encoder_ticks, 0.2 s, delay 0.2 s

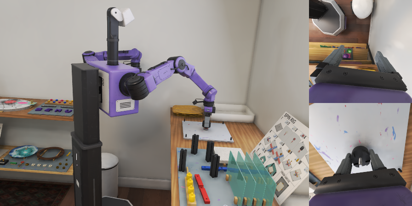R joints 115 -12 -7 64 30 -60 58, 623 -193 59, 1 0 -100, 69 73 0, 53. L joints 168 82 24 125 -38 -117 32, 388 352 232, 0 0 -100, 71 71 0, 94. Torso joints 744. Base. Camera -562 -1345 666, 53 80 -29, 84 -54 5
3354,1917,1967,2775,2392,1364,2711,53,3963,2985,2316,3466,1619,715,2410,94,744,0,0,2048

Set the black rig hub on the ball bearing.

3339,1918,1965,2769,2389,1375,2707,43,3963,2984,2316,3466,1619,716,2409,94,744,0,0,2048
